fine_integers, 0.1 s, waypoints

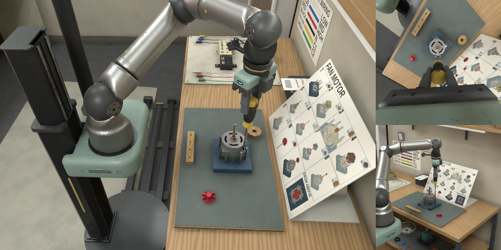R 468 -76 258, -1 2 -100, 72 70 0, 31. Base. Camera 341 -717 802, -5 72 -69, 100 5 -2
46793,-7620,25779,-12194,-28782,-159,3104,0,0,0

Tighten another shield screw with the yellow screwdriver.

46863,-7613,25383,-12188,-28719,-136,2172,0,-11,-1
